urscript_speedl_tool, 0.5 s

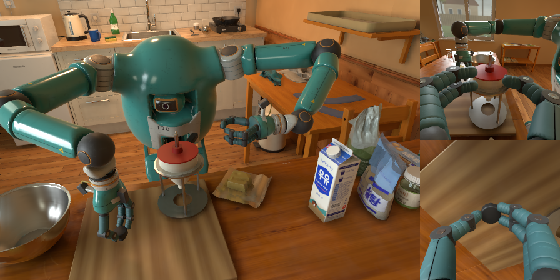R -240 529 479, 1 100 0, 27 0 96, 23, tips 0 -20 145, 12 19 146, -12 20 147. L 24 360 673, -98 -1 -19, -19 1 98, 34, tips 0 27 130, 12 -25 131, -12 -25 131. Base. Camera 609, -1 50 87, 100 3 0

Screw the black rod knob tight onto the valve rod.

speedl(in_tool([-0.053, 0.117, -0.165, -0.01, 0.00, -0.60]), a=5) # right
rq_move(239) # right
set_thumb([0.000, 0.000, 0.000]) # right
set_index([0.000, 0.000, 0.000]) # right
set_middle([0.000, 0.000, 0.000]) # right
speedl(in_tool([0.000, 0.000, 0.000, 0.00, 0.00, 0.00]), a=5) # left
rq_move(185) # left
set_thumb([0.000, 0.000, 0.000]) # left
set_index([0.000, 0.000, 0.000]) # left
set_middle([0.000, 0.000, 0.000]) # left
set_base([0.000, 0.000, 0.000])
